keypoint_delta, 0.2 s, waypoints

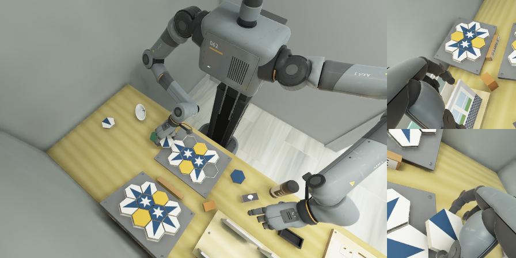R -116 878 390, -1 100 1, -92 0 -39, 40, tips 16 9 119, 27 86 120, 6 45 64, -13 42 57. L 262 678 33, -5 100 1, 97 5 23, 53, tips 17 0 124, 28 -94 125, 6 -44 75, -13 -40 67. Base. Camera 1845, 3 89 46, 100 -3 0

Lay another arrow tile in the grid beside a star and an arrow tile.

R556501505486499493512499509t501506499i499490499m500499501r500500500 L500500500496500499505501502t500500500i500500500m500500499r500500500 B500500500
